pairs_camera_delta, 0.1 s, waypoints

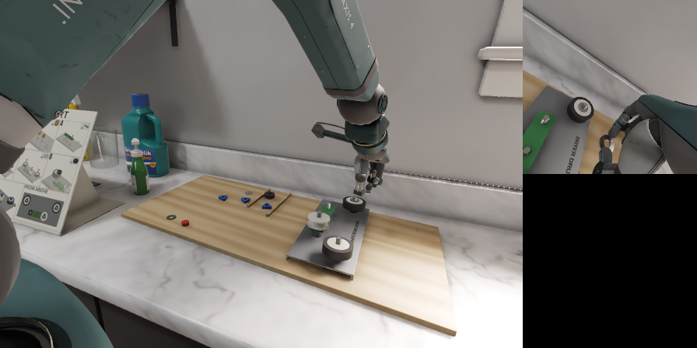R 233 45 621, -2 94 34, 71 -22 66, 9, tips 17 30 107, 18 63 108, 6 45 63. Base. Camera 362, 3 -94 -34

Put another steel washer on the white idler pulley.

position x=-66 y=+4 z=-14 rotation rx=-0.4 ry=+0.7 rz=+0.6 grip=-9 thumb thumb_x=+1 thumb_y=+9 thumb_z=-4 index index_x=+1 index_y=-8 index_z=-4 middle middle_x=+0 middle_y=+0 middle_z=-1 | base forward=+1 left=+0 turn_left=+0.0
